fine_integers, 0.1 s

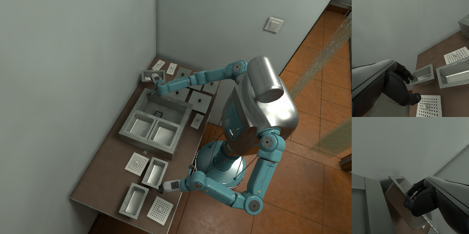R 558 -501 99, 5 -45 -89, 18 -88 45, 0, tips 19 44 121, 24 57 122, 4 53 117. L 581 330 207, 20 0 -98, -98 1 -20, 39, tips 15 -20 124, 21 -74 125, 4 -73 125. Base. Camera 663 600 1426, -14 -50 -86, -98 16 7
55825,-50063,9910,26637,2573,121,0,1907,4368,12058,2416,5711,12163,424,5272,11694,58145,32996,20728,-21067,21221,-2149,3913,1516,-1961,12393,2080,-7402,12504,386,-7346,12471,0,0,0

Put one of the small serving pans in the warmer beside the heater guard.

55832,-49704,14610,26627,2556,95,0,1912,7739,9772,1953,3752,11058,547,3716,10507,58137,33003,20735,-21047,21248,-2173,3903,1504,-1948,12385,2100,-7437,12513,393,-7336,12450,15,15,0
